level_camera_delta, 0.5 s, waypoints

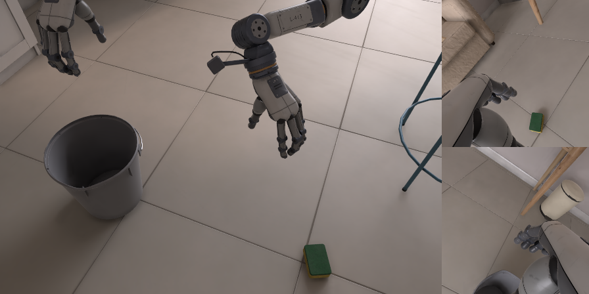R -270 421 584, 17 99 2, -36 8 -93, 85, tips 15 -3 124, 21 97 125, 4 97 125, -12 98 122, -28 98 106. L 97 577 492, -5 99 -9, -63 4 78, 92, tips 15 7 125, 21 -98 127, 4 -101 126, -13 -102 122, -28 -101 104. Camera 1079, -1 78 63, 100 1 0

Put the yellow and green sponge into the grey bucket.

R547459447500499491501t500500500i500499500m500500500r500500500 L592541469496436505499t500500500i500497499m500500500l500500500
